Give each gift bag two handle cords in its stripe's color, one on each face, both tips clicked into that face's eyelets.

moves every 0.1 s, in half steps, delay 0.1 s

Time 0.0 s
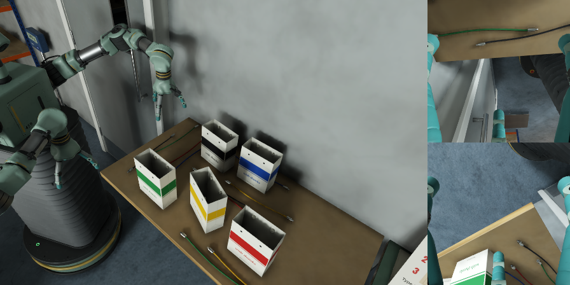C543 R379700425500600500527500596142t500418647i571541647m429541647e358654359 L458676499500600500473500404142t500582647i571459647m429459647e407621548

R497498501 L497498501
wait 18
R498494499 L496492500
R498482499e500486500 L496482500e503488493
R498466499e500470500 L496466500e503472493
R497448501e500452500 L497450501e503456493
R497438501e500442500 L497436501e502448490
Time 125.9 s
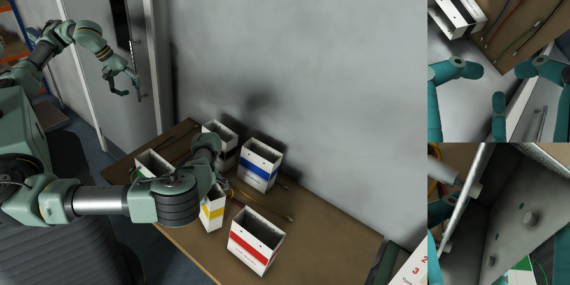C543 R503698400500600499411500455064t500450647i526522645m472521645e486616335 L431644481551586501426545450040t500528633i524486633m476486632e350613525

Rt500497500i503501501m497501502
Rt500497500i504502501m496501501
Rt500489500i520508501m481508501
Rt500479499i529511500m472512500
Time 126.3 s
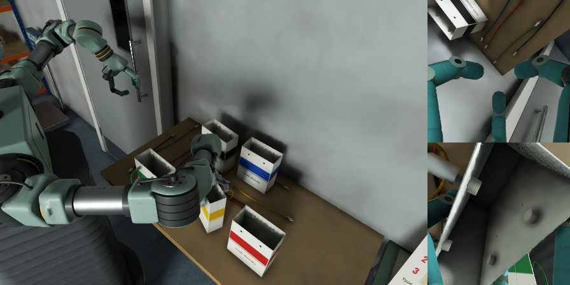C543 R503699400500600500411500455072t500445647i529524647m469523647e487616335 L431644481551586501426545450040t500528633i524486633m476486632e350613525

Rt500481499i528511499m473512499
Rt500491500i518507499m483507499
Rt500499500
Ri504501500
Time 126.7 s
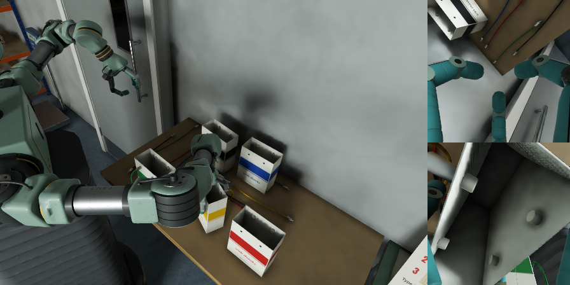C543 R503699400500600500411500455126t500425646i559535647m440536647e487616335 L431644481551586501426545450040t500528633i524486633m476486632e350613525

Rt500501500
hold
hold
hold
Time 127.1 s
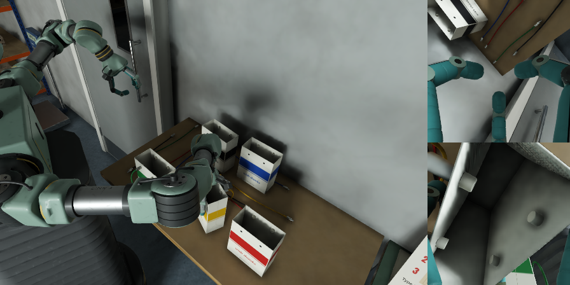C543 R503699400500600500411500455130t500427647i563536647m437536647e487616335 L431644481551586501426545450040t500528633i524486633m476486632e350613525

hold
R498498499 L498498499
hold
hold
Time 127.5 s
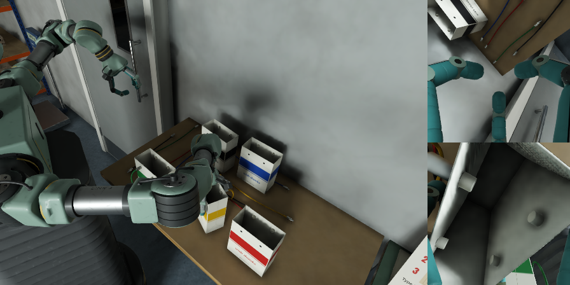C543 R503699400500600500411500455130t500427647i563536647m437536647e487616335 L431644481551586501426545450040t500528633i524486633m476486632e350613525

hold
hold
hold
hold
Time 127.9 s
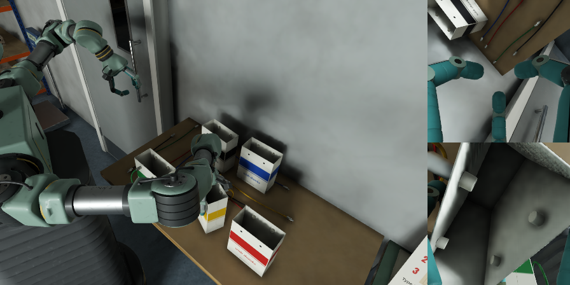C543 R503699400500600500411500455130t500427647i563536647m437536647e487616335 L431644481551586501426545450040t500528633i524486633m476486632e350613525

R498482499
R498462499
R498426499
R496398499t500505500i497498500m503498500
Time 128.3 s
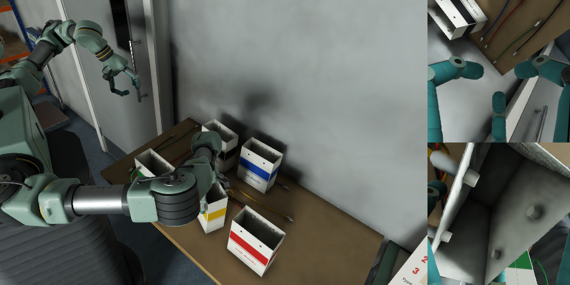C543 R503696400500600500411500455130t500427647i563536647m437536647e486615335 L431644481551586501426545450040t500528633i524486633m476486632e350613525

R494380504500496500500t500513500i490494500m510494500
R489382511501490503500
R475408529500474504500t500508500i491495500m509495500
R464436548500458506500t500504500i490495500m509495500
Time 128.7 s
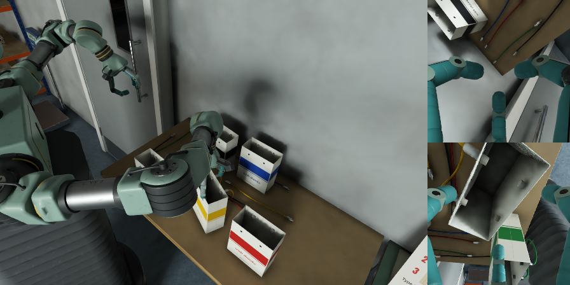C543 R502677401500600500412500452108t500439647i554531647m446531647e484605334 L431644481551586501426545450040t500528633i524486633m476486632e350613525

R448466572501438507500t500503500i490495500m510494500
R436480589503422508500t500505500i490494500m510494500
R427488600504412510500t500508500i490494499m510494499
R425490601504410510500t500509500i490494495m510494494
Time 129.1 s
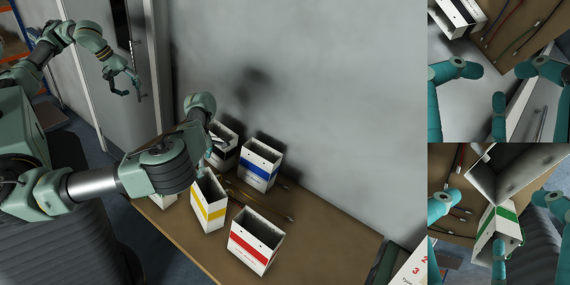C543 R493671414496600500436497423088t500444647i543525647m457525647e483600343 L431644482551586501426545450040t500528633i524486633m476486632e350613525

R426490599507412509500t500508500i490494491m510494490
R431490591507418509500t500508499i489493487m511494487
R443492572508432507500t500512492i490494490m510494491
R459494553506450507500t500512490i491495495m510494496
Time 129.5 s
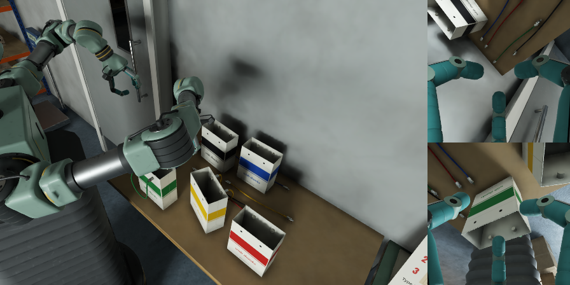C543 R481669431490599499483497402059t500455646i529516636m471517635e481600360 L431644482551586501426545450040t500528633i524486633m476486632e350613525

R477496530505472504500t500512488i491495499m509495499
R488496513504486501500t500511493i495497500m505497500 L500496496
Rt500508496i496498499m504498499
Rt500506499
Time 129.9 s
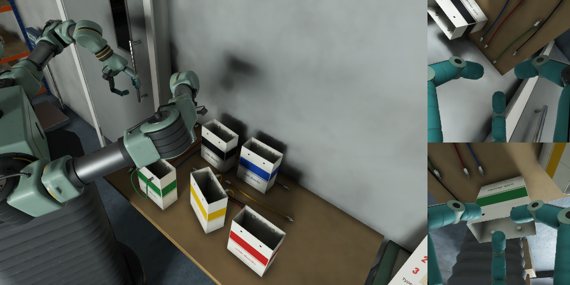C543 R477669437488599499501499400034t500471634i520512633m480511633e479600367 L431644482551586501426545450040t500528633i524486633m476486632e350613525

Rt500506500i498499500
Rt500503499i499499499
Rt500504498i497498498m503498498
Rt500500499i499499499m501499499
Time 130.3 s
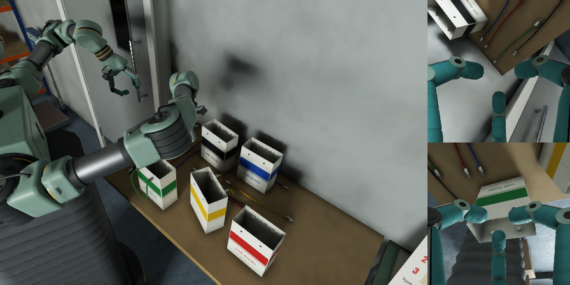C543 R477669437488599500501500400028t500477632i518511632m482511632e479600367 L431644482551586501426545450040t500528633i524486633m476486632e350613525

Rt500502499i496498498m504498498 B500496506
Rt500500501i500500501m500500501 B499489515
Rt500503499i497498499m503498499 B499479527
Rt500501501i502501502m497501502 B499470538
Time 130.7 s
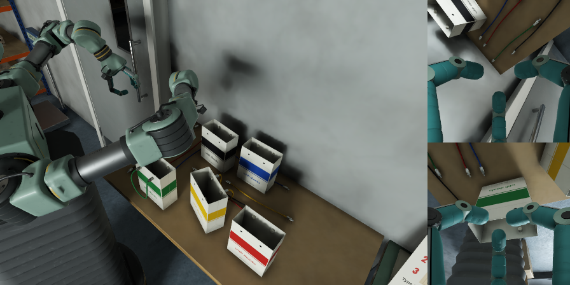C543 R476669439488599499504500400023t500478632i516509631m484509631e480600367 L429644482551586502427545448040t500528633i524486633m476486632e348613523

B499462549
B499456559
B499450567
Ri501501500m500501500 B500444574
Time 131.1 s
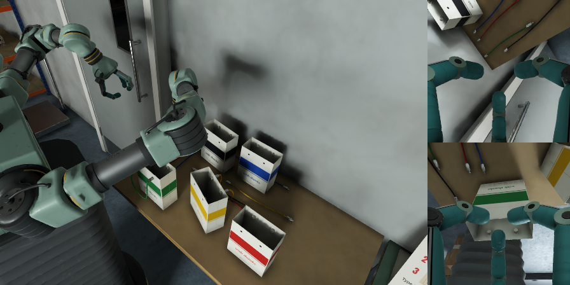C543 R476669440488599498518500402025t500479632i517510633m482510633e488600370 L423644476550586509435545439040t500528633i524486633m476486632e338613508

B500440579
B500438583
B500436585
B500435585
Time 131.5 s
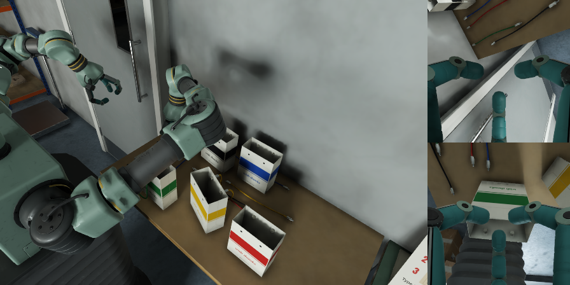C543 R472669444489599495539500408026t500479633i518511633m482511633e500600378 L413644467547586520450545426040t500528633i524486633m476486632e323613480

B501436584
B501439581
B500443577
B499447570
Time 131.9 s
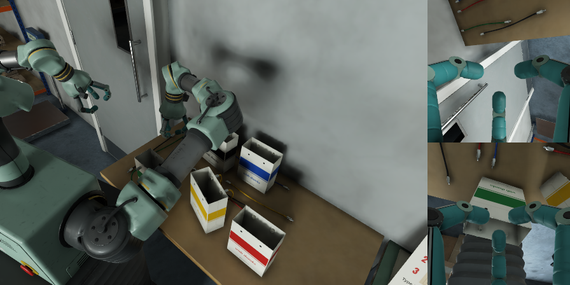C543 R469669446490599493559500420026t500479633i518511633m482511633e511600390 L406644455541586531469545416040t500528633i524486633m476486632e315613447

B499453563
B499460554
B499467544
B499475533
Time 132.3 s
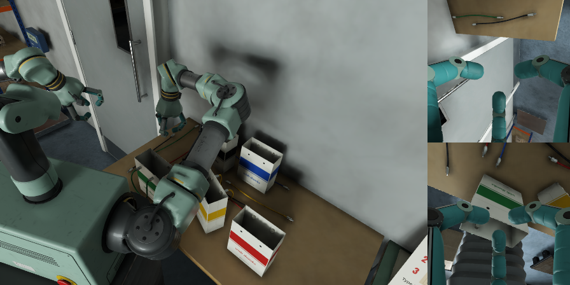C543 R466669448492599491572500431026t500479633i518511633m482511633e517600400 L402644446535586537484545412040t500528633i524486633m476486632e314613420

B500484522
B500493510
hold
hold
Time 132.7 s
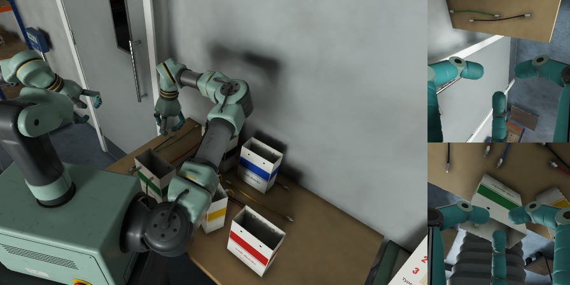C543 R466669449492599491576500435026t500479633i518511633m482511633e519600404 L402644444533586539488545411040t500528633i524486633m476486632e315613411

hold
hold
hold
hold
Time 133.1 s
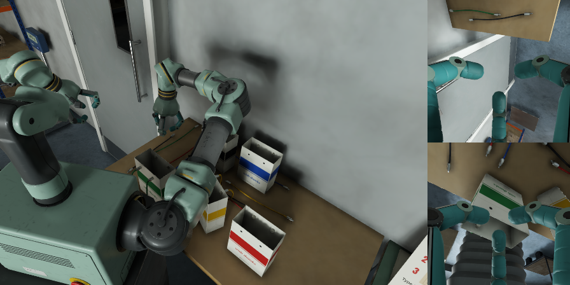C543 R464669449492599491576500435026t500479633i518511633m482511633e519600404 L400644444533586539488545411040t500528633i524486633m476486632e315613411

hold
hold
hold
hold
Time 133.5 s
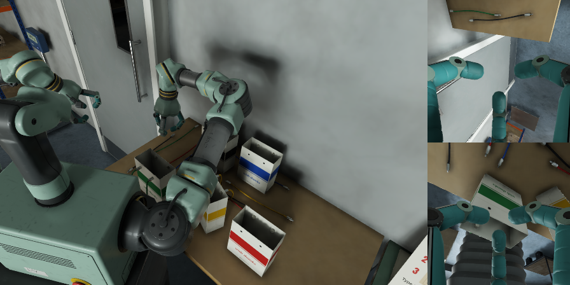C543 R465669449492599491576500435026t500479633i518511633m482511633e519600404 L401644444533586539488545411040t500528633i524486633m476486632e315613411

hold
R505510498
R507526499
R510560497
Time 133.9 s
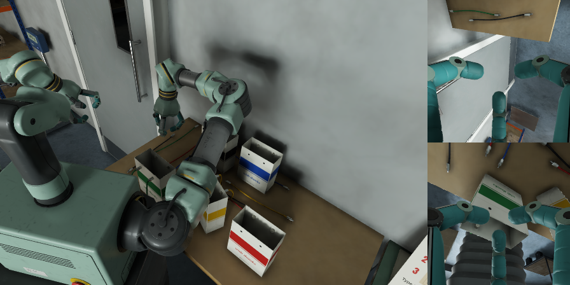C543 R465670449492599491576500435026t500479633i518511633m482511633e519600404 L401644444533586539488545411040t500528633i524486633m476486632e315613411

R512588498
R512616498
R509634499
R505644498500502500500
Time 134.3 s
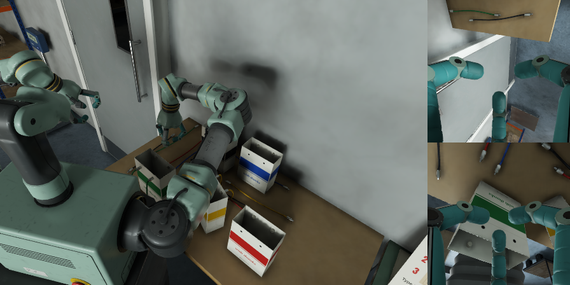C543 R466685449492599491576500435026t500479633i518511633m482511633e520609406 L401644444533586539488545411040t500528633i524486633m476486632e315613411

R503644497
R501630496
R501610496502500501500
R501578496
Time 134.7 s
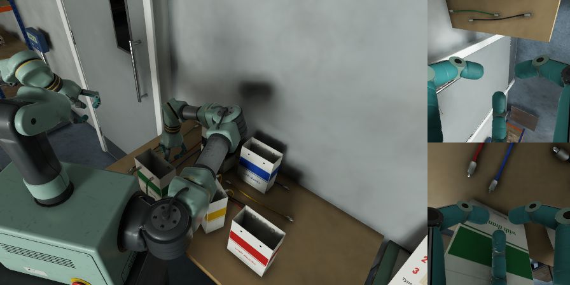C543 R467710449492599490575499434026t500479633i518511633m482511633e520625409 L401644444533586539488545411040t500528633i524486633m476486632e315613411

R501548496
R503522497
hold
hold
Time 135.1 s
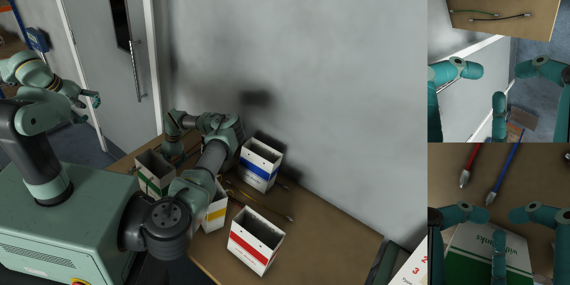C543 R467719449492599491575500434026t500479633i518511633m482511633e519632409 L401644444533586539488545411040t500528633i524486633m476486632e315613411

hold
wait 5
R499504497
R496516499500498500500
R489536500
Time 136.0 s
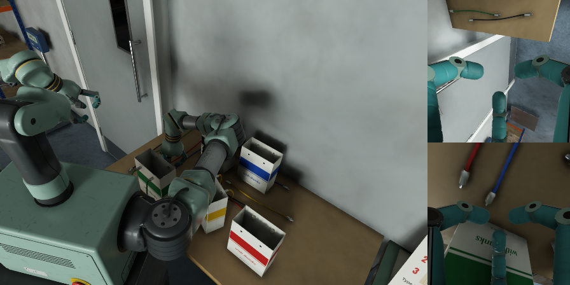C543 R467719449492599491575500434026t500479633i518511633m482511633e519632409 L401644444533586539488545411040t500528633i524486633m476486632e315613411

R487552501500496500500
R486558498
R488556497t500504500i497498500m504498500
R493542497502498501500t500505500i496497500m504497500
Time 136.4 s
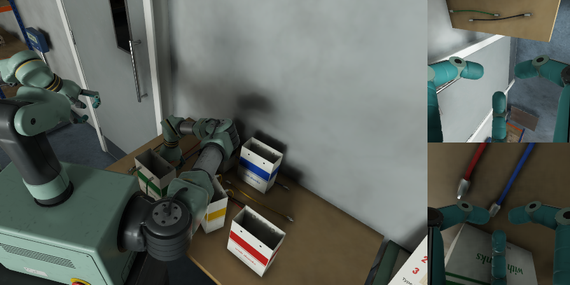C543 R464728450492599490577500436026t500479633i518511633m482511633e515638410 L401644444533586539488545411040t500528633i524486633m476486632e315613411

R495530496t500505500i496497500m504497500
R500516496t500504500i496498500m504497500
Rt500504500i496498500m505497500
Rt500499500i496498500m500500499
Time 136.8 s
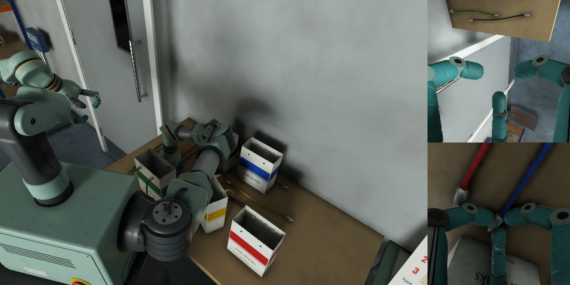C543 R463734449492599491577500436015t500485633i514508633m487508633e513643410 L401644444533586539488545411040t500528633i524486633m476486632e315613411

Rt500499500i499500500m501499499
Rt500503498i497498497m504497497
Rt500506497i495497496m507496496
Rt500507497i493496495m509495495
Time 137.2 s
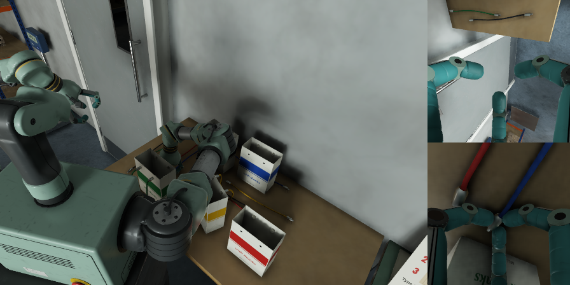C543 R463734449492599491577500436013t500485632i512507632m487508633e513643410 L401644444533586539488545411040t500528633i524486633m476486632e315613411

Rt500506497
R501492496t500504498i497497498m503496497
R503482497
R504458500
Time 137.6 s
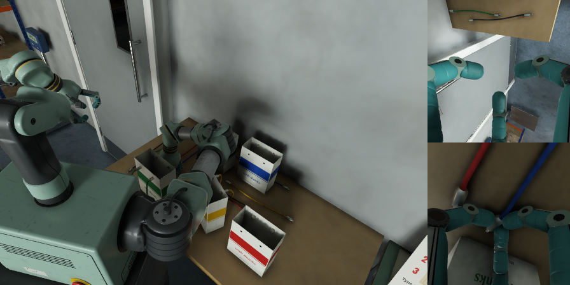C543 R463734449492599491577500436009t500486632i509508631m492508631e513643410 L401644444533586539488545411040t500528633i524486633m476486632e315613411

R506432502502500501500i497496498
R508400507504500500500
R513380512504500500500
R520368519507500499500
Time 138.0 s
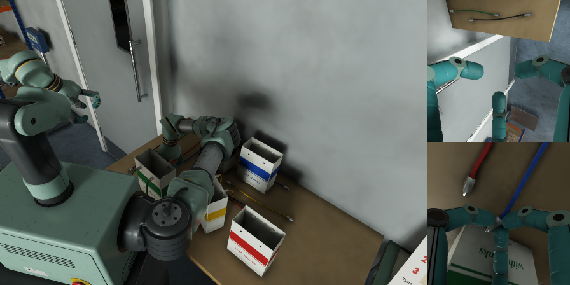C543 R464722450492599492577501436009t500486632i509508632m492508631e516636410 L401644444533586539488545411040t500528633i524486633m476486632e315613411

R527368524509500499500
R532370532511500500500
R540376540513502499500
R550384552516502498500
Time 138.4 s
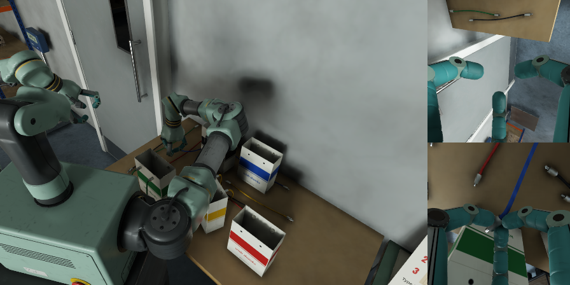C543 R469699456493600498577505436009t500486632i509508632m492508631e520621408 L401644444533586539488545411040t500528633i524486633m476486632e315613411

R558394560518502499500
R567408570522500498500
R573420577524500499500
R580436584527500498500
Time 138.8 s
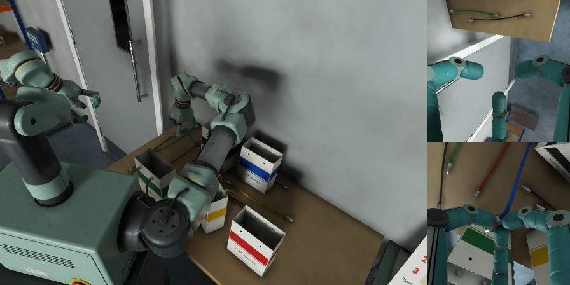C543 R479682467494599509577511437009t500486632i509508632m492508631e523611405 L401644444533586539488545411040t500528633i524486633m476486632e315613411

R582446587529502499500
R576450580529502497500
R564444567529502497500
R543426543527500498500
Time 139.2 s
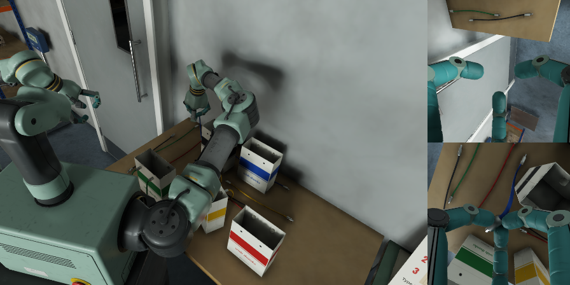C543 R492672482495597525576520439009t500486632i509508632m492508631e525608404 L401644444533586539488545411040t500528633i524486633m476486632e315613411

R522406520523500501500
R497390497518500503500
R480382481515500506500
R466378467511498509500
